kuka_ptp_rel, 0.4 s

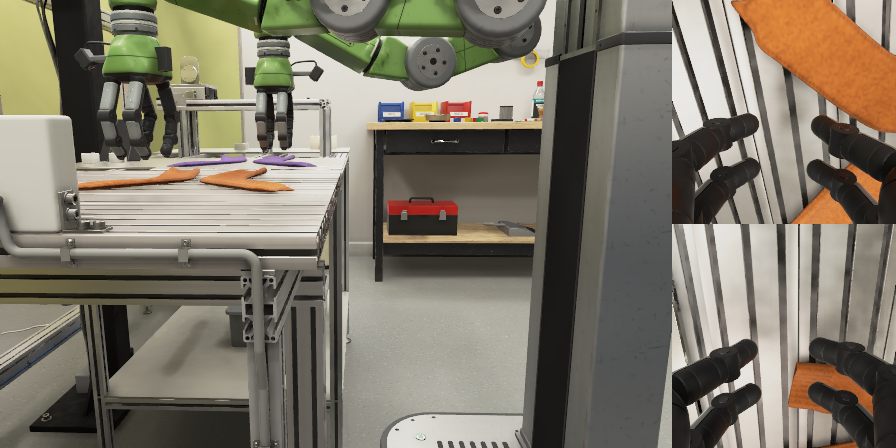R joints -12 -34 92 59 108 161 30, 429 -125 860, 0 0 -100, 0 100 0, 35, tips 18 -26 147, 18 26 147, -18 26 147, -18 -26 147. L joints -8 10 71 28 55 -141 143, 578 125 860, 0 0 -100, -17 -98 0, 36, tips 18 26 147, 18 -26 147, -18 -26 147, -18 26 146. Torso joints 615. Base. Camera 276 848 891, 4 -98 -19, -100 -4 -1

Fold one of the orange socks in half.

R: PTP_REL {A1 0.39, A2 8.62, A3 -3.45, A4 -5.59, A5 1.00, A6 -1.05, A7 -0.91}
R: GRIP(35.5)
L: PTP_REL {A1 -0.13, A2 4.98, A3 -4.97, A4 -0.66, A5 -0.77, A6 1.03, A7 -5.63}
L: GRIP(36.0)
